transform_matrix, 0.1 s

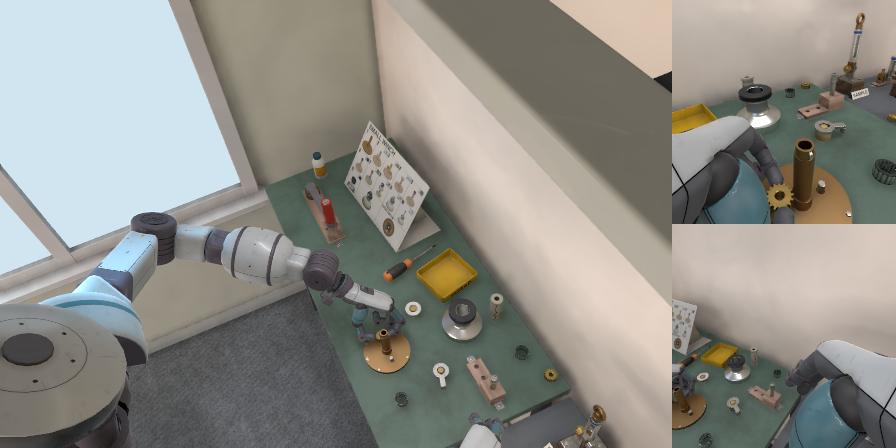R 595 -194 316, -12 45 -88, 97 26 0, 119, tips 21 -14 152, 30 130 154, 6 130 155. L 627 214 32, -13 -47 -87, -97 25 0, 14, tips 24 -34 133, 26 -81 135, 9 -56 79. Camera 399 -511 1438, 15 62 -77, 90 -40 -15
right matrix: -0.227 0.966 -0.122 0.595 0.853 0.257 0.454 -0.194 0.470 -0.001 -0.883 0.316; gripper: 0.119; thumb: 0.021 -0.014 0.152; index: 0.030 0.130 0.154; middle: 0.006 0.130 0.155
left matrix: -0.222 -0.967 -0.125 0.627 -0.844 0.255 -0.472 0.214 0.488 0.001 -0.873 0.032; gripper: 0.014; thumb: 0.024 -0.034 0.133; index: 0.026 -0.081 0.135; middle: 0.009 -0.056 0.079

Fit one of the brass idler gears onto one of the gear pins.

right matrix: -0.226 0.966 -0.122 0.595 0.853 0.257 0.454 -0.194 0.471 -0.001 -0.882 0.316
left matrix: -0.221 -0.967 -0.125 0.626 -0.844 0.254 -0.472 0.215 0.488 0.001 -0.873 0.032; gripper: 0.000; thumb: 0.024 -0.037 0.132; index: 0.027 -0.076 0.133; middle: 0.009 -0.055 0.081
